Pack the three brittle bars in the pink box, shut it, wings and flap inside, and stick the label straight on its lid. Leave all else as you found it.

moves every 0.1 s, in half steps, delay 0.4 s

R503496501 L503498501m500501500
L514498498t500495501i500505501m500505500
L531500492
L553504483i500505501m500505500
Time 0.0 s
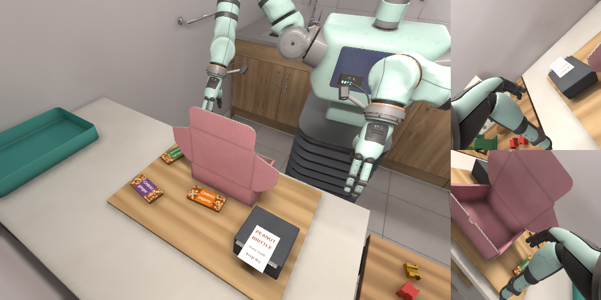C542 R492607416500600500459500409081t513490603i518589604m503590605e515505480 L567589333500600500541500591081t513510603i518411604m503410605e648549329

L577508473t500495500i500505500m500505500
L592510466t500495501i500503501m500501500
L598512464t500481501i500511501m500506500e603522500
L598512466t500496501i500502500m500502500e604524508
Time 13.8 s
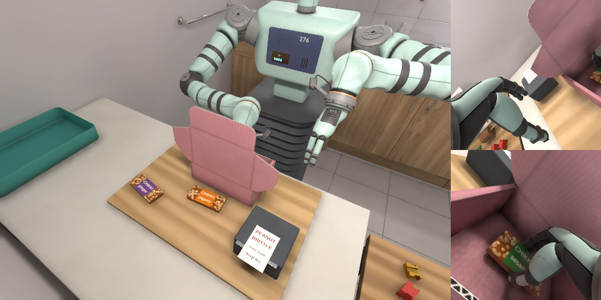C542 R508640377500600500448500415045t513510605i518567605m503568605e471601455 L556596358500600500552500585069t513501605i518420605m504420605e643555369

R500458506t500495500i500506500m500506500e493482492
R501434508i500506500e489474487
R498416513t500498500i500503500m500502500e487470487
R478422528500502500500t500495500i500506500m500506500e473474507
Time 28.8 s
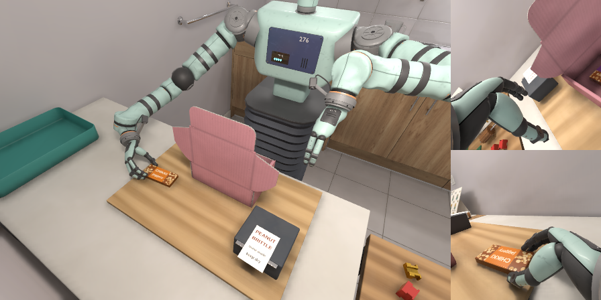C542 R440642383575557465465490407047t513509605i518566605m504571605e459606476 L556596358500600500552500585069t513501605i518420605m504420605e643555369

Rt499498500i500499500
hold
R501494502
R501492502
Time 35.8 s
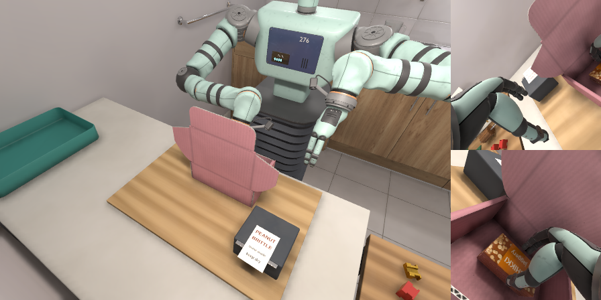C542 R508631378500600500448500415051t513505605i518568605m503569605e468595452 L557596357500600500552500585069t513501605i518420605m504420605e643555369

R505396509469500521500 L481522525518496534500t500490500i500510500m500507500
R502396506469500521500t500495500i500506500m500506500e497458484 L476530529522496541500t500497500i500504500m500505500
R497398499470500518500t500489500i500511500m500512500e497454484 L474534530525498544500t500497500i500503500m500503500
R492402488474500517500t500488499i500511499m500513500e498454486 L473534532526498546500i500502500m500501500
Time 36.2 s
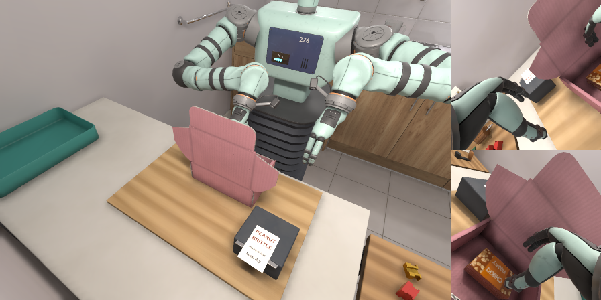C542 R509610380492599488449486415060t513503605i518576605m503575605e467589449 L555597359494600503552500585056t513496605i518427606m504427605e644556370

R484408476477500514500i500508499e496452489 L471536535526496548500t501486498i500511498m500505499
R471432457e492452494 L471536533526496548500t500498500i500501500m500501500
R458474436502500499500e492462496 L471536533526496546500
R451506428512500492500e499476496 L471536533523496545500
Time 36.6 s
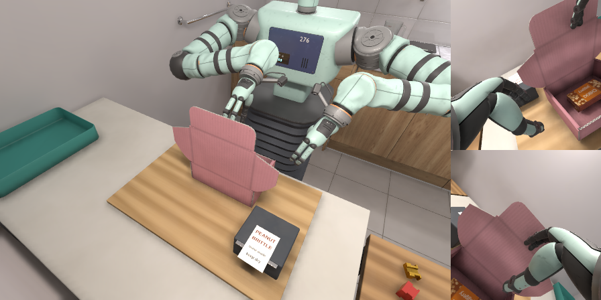C542 R509587379479591465453459422076t513495605i518584606m503583606e466580446 L549604365464591520550501587043t513489605i518433606m504434605e650565373

R455526433515500489500m500501500e504490494 L471536533523496545500
R468534454513500489500 L477530526521496537500
R483540480510500492500 L484520522515498527500
R495530497507500496500 L490510516507498516500
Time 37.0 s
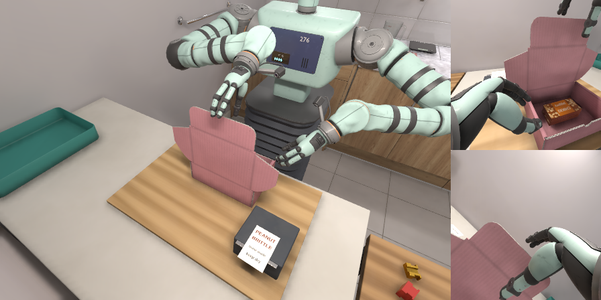C542 R501577367476589462454455424081t513490603i518589604m503589605e465570444 L541612372434567534547501588037t513485605i518436605m504435605e655581379

hold
hold
hold
hold
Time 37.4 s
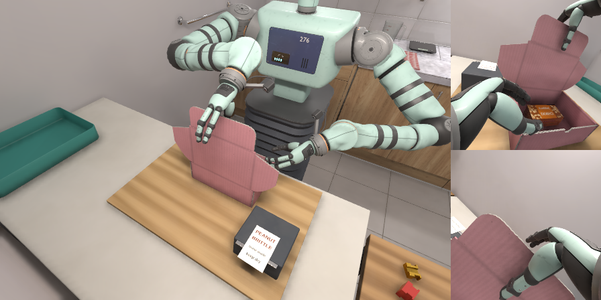C542 R496585358482594471451465420081t513490603i518589604m503590606e466569443 L537618377419543540545500589039t513487605i518435606m504435605e656600389

R499498503
L497496503
L495496504
hold
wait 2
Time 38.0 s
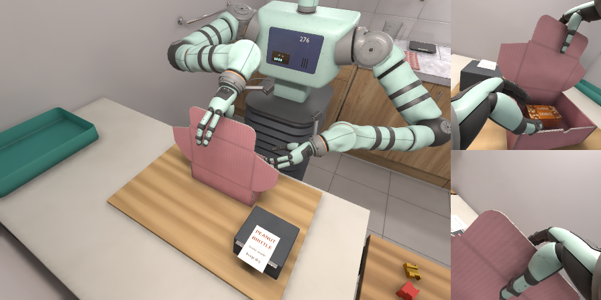C542 R496585358482594471451466420081t513490603i518589604m503590606e466570443 L536618378419542540544500590039t513487605i518435606m504435605e655603390

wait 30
R499508504 L499508504
R500518506 L500518506
R504520513496498501500 L499522504500502500500
R508516518492498502500 L499520504
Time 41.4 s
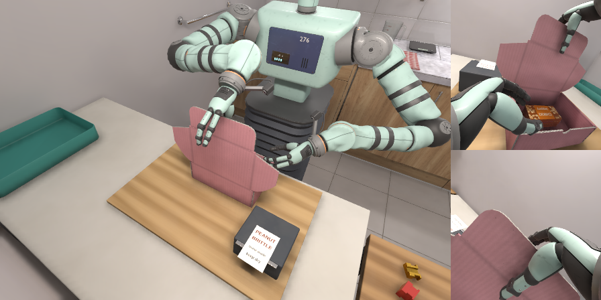C542 R496586358482594471451466420081t513490603i518589604m503590606e466570443 L536618378419542540544500590039t513487605i518435606m504435605e655603390

R511512522493500504500 L499510504
R512510523491500505500
R511508522486500509500
R511512520482500510500
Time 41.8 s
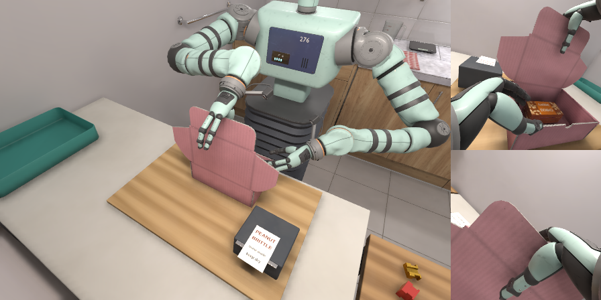C542 R497590359481593469452464420081t513490603i518589604m503590606e465573444 L536622378419542541545500589039t513487605i518435606m504435605e655604391

R508516518481500513500
R507520515479500513500e497520509 Lm499500500
R504524511479500513500e497518509
R502528508479500513500e499522509
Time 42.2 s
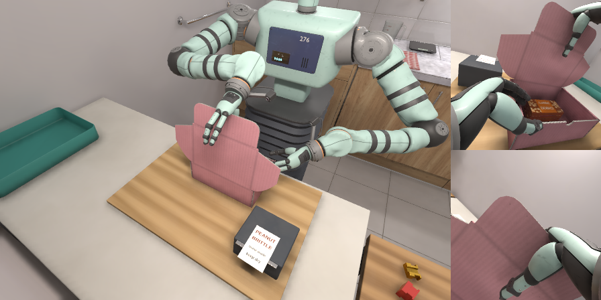C542 R499591364477589461454455424081t513490603i518589604m503590606e464577446 L536623379419542541545500589040t513487605i518435606m504434605e655605392

R499530504480502515500e501524508
R500526506480500515500 Lm500501500
R502518506477500514500 L498498501
R502516506477500514500
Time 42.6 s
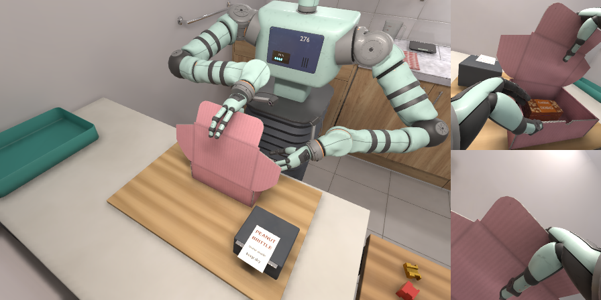C542 R501592367469579448459439432081t513490603i518589604m503590606e463580449 L536623379419542541545500589040t513487605i518435606m503434605e654605392

R499518504477500514500 Lm499499500
R498518501479500513500
R497518499479500513500e506508500 Lm499499500
R495518497477500514500e508506498
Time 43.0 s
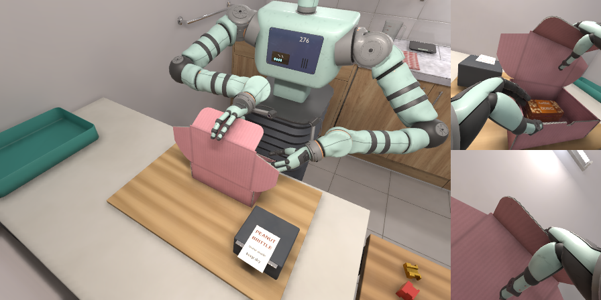C542 R502596367462568438464427442081t513490603i518589604m503590606e464585450 L536623378419542541545500589039t513487605i518435606m504436605e654605392

R494518496477500514500
R494518494479500513500 Lm499498500
R493514492481500513500
R494508494486502509500
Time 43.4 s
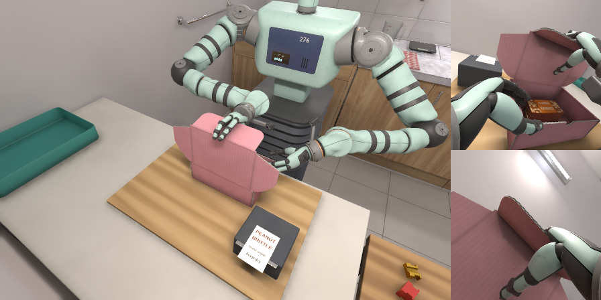C542 R501599367456551426473414456081t513490603i518589604m503590606e465588451 L536623378419542541545500589039t513487605i518435606m503435605e654605392

R496492499502502499500i499497501
R499474504518500490500
R503454510532500481500e483468499
R507440516538500475500e484466497 L501496502m500499501
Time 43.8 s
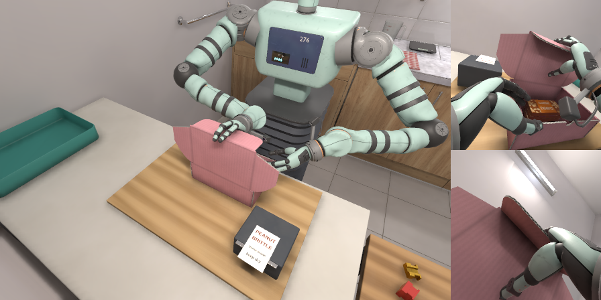C542 R500602366452536420481407470081t513490603i518592603m503590606e467591451 L536623379419542541545500589040t513487605i518435606m503434605e654605392

R514432536539498472500e488480502 L504484501500498500500
R509430552536496467500i500501500e487496511 L511468496501494502500t500502500i500497500m500496501
R473444559523490455500e458494545 L532458483501482504500t500508500i500492500m500492500
R436462561510486440500e422484591 L553458468502472508500t500513500i500487500m500487500
